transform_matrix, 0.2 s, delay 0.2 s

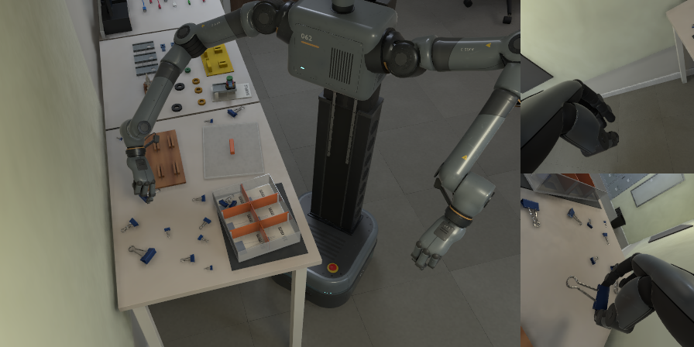R 580 -426 77, 35 -12 -93, 42 91 4, 19, tips 16 24 124, 26 75 125, 6 44 66, -13 41 59. L 462 470 261, -1 -1 -100, -96 28 1, 15, tips 17 -31 123, 25 -63 125, 6 -63 125, -13 -41 67. Base. Camera 1275 521 1383, -56 -37 -74, -53 85 -3
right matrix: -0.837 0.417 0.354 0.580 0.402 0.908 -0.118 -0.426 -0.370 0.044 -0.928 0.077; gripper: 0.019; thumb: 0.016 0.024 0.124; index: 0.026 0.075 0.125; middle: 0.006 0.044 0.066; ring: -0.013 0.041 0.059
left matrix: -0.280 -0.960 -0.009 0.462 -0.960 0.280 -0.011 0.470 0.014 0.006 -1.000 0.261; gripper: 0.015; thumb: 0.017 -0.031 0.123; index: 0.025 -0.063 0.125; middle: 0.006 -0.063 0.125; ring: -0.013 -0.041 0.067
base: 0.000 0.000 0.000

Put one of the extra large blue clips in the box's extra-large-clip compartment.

right matrix: -0.768 0.558 0.315 0.566 0.532 0.829 -0.172 -0.383 -0.357 0.036 -0.934 0.100; gripper: 0.004; thumb: 0.017 0.028 0.123; index: 0.026 0.071 0.125; middle: 0.006 0.045 0.066; ring: -0.013 0.042 0.060
left matrix: -0.280 -0.960 -0.009 0.462 -0.960 0.280 -0.011 0.470 0.013 0.006 -1.000 0.261
